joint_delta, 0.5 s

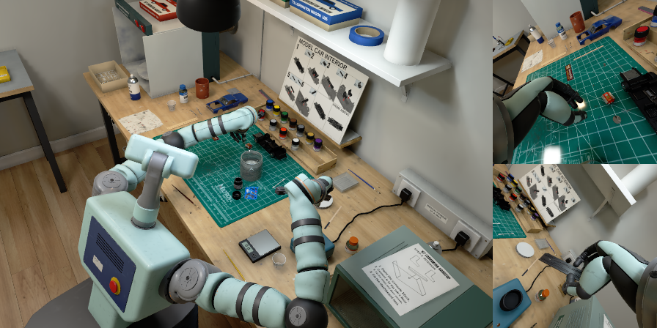R joints 147 104 -87 119 108 -82 65, 558 -299 1064, 33 -3 -94, 94 14 32, 9, tips 15 24 91, 15 53 91, 5 37 56. L joints 102 41 -46 60 104 -153 -171, 740 237 868, 29 -12 -95, 8 -99 15, 14, tips 13 -26 105, 21 -53 105, 5 -52 105. Torso joints 73. Base. Camera -180 -710 1889, 54 53 -66, 72 -69 3

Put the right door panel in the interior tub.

R501498501501500497503497t500502499i500498499m500500500 L498503500504502500501500t500500500i500500500m500500500 B520497423
